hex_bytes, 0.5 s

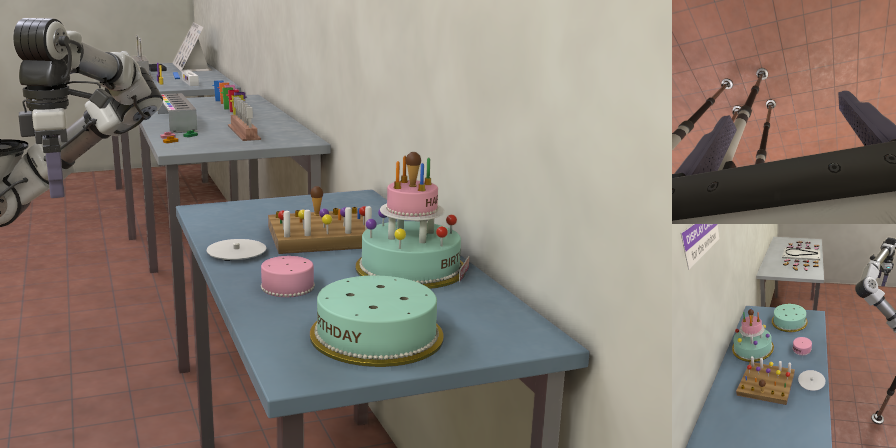R -454 350 1324, 0 100 0, 32 0 -95, 110. Base. Camera 709, 0 30 95, 100 0 0

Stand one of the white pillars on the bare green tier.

800800800800800800000EFD7127C4
